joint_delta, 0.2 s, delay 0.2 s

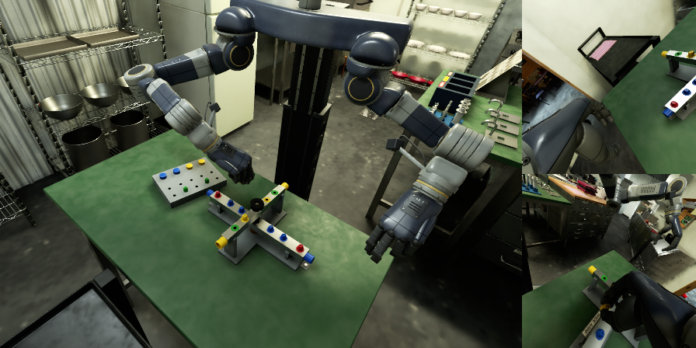R joints 38 73 -89 100 109 -68 -41, 350 -15 993, -20 4 -98, -16 98 8, 5, tips 15 35 124, 24 54 125, 7 56 125, -10 43 56, -22 42 51. L joints 87 68 -67 104 80 -80 -11, 442 377 1059, 0 -1 -100, -94 35 -1, 37, tips 15 -21 125, 23 -72 125, 6 -73 125, -10 -40 66, -21 -39 60. Torso joints 625. Base. Camera 881 301 1527, -69 -33 -64, -48 88 6

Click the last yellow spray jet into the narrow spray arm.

R370495510429493561589495t502521492i498490496m498488494r500500500l500500500 L501500500501500500500500t500501500i500500500m500500500r500500500l500500500 B500500500
